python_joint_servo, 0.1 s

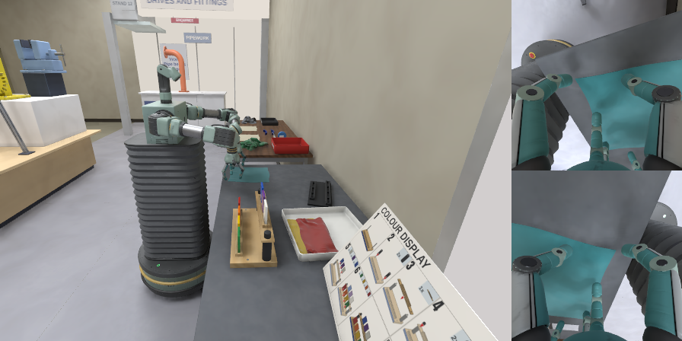R joints 87 28 -106 118 -128 91 85, 400 -88 29, 0 1 -100, -94 33 0, 82, tips 0 -49 146, 43 24 147, -42 25 147. L joints 83 32 -100 118 -132 97 72, 409 114 29, 0 0 -100, 97 26 0, 82, tips 0 49 147, 42 -24 147, -42 -25 147. Torso joints 340. Base. Camera 481 -1482 617, 4 93 -37, 100 -4 1
right.servo_j([1.519, 0.480, -1.844, 2.063, -2.226, 1.580, 1.480])
right.gripper.move(0.082)
right.move_thumb(0.000, -0.049, 0.146)
right.move_index(0.043, 0.024, 0.147)
right.move_middle(-0.042, 0.025, 0.147)
left.servo_j([1.442, 0.559, -1.742, 2.052, -2.295, 1.691, 1.265])
left.gripper.move(0.082)
left.move_thumb(0.000, 0.049, 0.147)
left.move_index(0.042, -0.024, 0.147)
left.move_middle(-0.042, -0.025, 0.147)
torso.move(0.340)
base.move(0.000, 0.000, 0.000)

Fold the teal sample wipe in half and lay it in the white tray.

right.servo_j([1.514, 0.480, -1.847, 2.060, -2.230, 1.576, 1.481])
right.move_index(0.042, 0.024, 0.147)
left.servo_j([1.437, 0.559, -1.744, 2.050, -2.300, 1.687, 1.266])
left.move_index(0.042, -0.025, 0.147)
left.move_middle(-0.043, -0.025, 0.147)
